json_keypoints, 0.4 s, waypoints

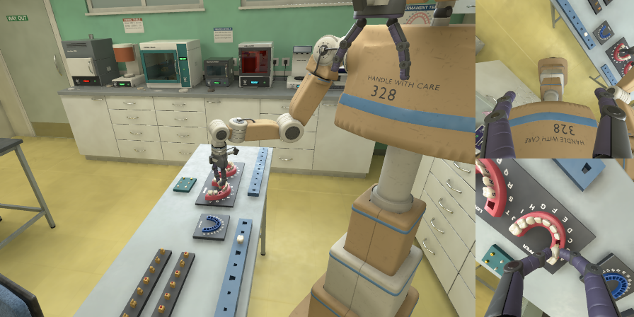R 330 -539 87, -3 -12 -99, 21 97 -13, 7, tips 0 -11 145, 0 12 146. L 281 -43 575, 0 0 -100, 0 -100 0, 126, tips 0 75 146, 0 -74 147. Base. Camera 880 218 679, -58 -67 -46, -75 67 -3
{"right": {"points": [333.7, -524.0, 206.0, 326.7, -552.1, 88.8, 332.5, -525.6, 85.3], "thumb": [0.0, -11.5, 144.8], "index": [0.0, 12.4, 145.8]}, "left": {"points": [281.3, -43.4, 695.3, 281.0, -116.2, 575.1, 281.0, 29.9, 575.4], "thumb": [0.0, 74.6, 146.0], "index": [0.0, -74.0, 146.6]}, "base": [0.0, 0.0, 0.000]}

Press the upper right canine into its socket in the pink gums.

{"right": {"points": [330.8, -526.9, 188.2, 325.4, -549.5, 70.1, 329.6, -530.1, 67.9], "thumb": [0.0, 13.0, 129.8], "index": [0.0, -25.0, 121.3]}, "left": {"points": [281.5, -43.7, 695.2, 281.1, -116.4, 575.0, 281.0, 29.7, 575.4]}, "base": [-0.1, 0.0, 0.000]}
